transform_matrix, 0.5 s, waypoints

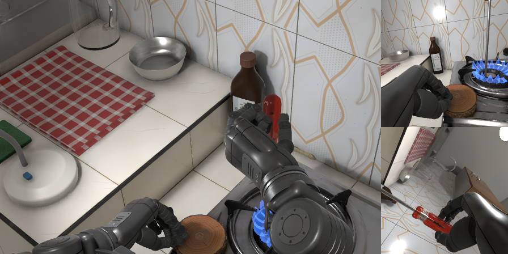R 787 54 273, 98 21 -3, -21 98 1, 17, tips 15 31 124, 24 63 125, 6 63 125, -10 43 56, -22 41 51. L 690 167 31, 49 -42 -76, -87 -32 -38, 0, tips 14 -42 123, 22 -51 126, 4 -50 125, -13 -51 122, -28 -53 109. Base. Camera 250 -223 812, 58 45 -67, 57 -82 -6
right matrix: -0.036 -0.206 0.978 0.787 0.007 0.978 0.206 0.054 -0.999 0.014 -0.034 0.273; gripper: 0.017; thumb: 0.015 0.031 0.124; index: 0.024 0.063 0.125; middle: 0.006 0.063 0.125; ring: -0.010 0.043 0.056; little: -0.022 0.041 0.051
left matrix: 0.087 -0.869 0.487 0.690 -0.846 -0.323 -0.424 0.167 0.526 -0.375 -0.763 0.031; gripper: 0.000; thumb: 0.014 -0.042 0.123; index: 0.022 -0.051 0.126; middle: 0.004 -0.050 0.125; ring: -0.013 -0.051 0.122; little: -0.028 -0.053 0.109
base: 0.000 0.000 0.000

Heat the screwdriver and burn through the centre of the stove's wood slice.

right matrix: -0.037 -0.206 0.978 0.787 0.007 0.978 0.206 0.054 -0.999 0.014 -0.035 0.273; gripper: 0.002; thumb: 0.016 0.056 0.115; index: 0.022 0.050 0.121; middle: 0.005 0.052 0.121
left matrix: 0.091 -0.871 0.482 0.689 -0.846 -0.323 -0.424 0.167 0.526 -0.369 -0.766 0.027; thumb: 0.014 -0.044 0.123; index: 0.022 -0.049 0.125
